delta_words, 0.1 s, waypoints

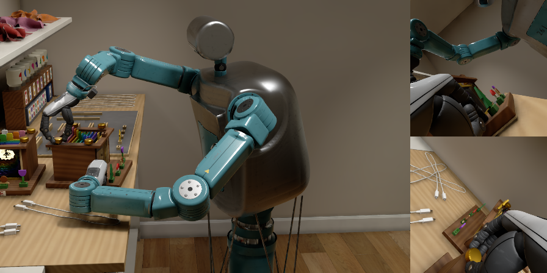R -425 485 1541, 1 100 0, -98 1 -19, 16, tips 14 32 123, 24 64 125, 6 64 125. L -296 609 1516, 0 64 77, 0 77 -64, 0, tips 21 -44 81, 17 -50 125, 6 -44 75. Base. Camera 638, 0 30 96, 100 -1 0

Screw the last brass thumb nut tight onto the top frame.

R near 2 cw 29 close 14t501503499i500499499m500499499 L down 2 near 1 tipaway 0t500500500i500499499m500500500 B500500500
